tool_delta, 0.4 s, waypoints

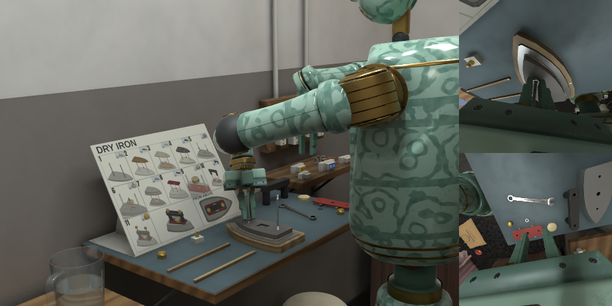R 226 343 1641, 0 100 -1, -75 1 67, 28. L 38 469 1417, 8 92 -39, 98 0 19, 12. Base. Camera 525, -1 21 98, 100 3 0

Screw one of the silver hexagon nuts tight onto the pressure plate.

R500500500 L500500501527500564496 B500500500
